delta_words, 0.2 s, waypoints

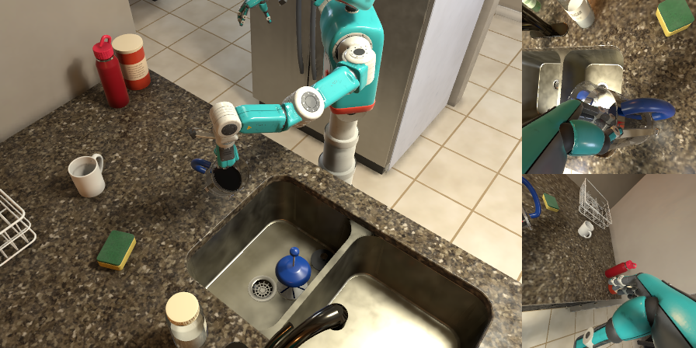R -25 717 1169, 0 100 0, -100 0 -9, 63, tips 10 -8 81, 14 69 82, 3 70 83, -8 70 80, -19 69 68. L -116 871 807, -24 73 64, -21 -68 70, 0, tips 12 -29 81, 14 -37 82, 3 -34 82, -9 -32 80, -18 -31 71. Camera 1993, -1 76 65, 100 1 0

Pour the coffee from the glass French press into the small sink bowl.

R right 0 tipaway 0 L down 2 near 4 tipaway 8 ccw 11 tipleft 2 open 1t500468473i498522486m500508495r503509495l501501500
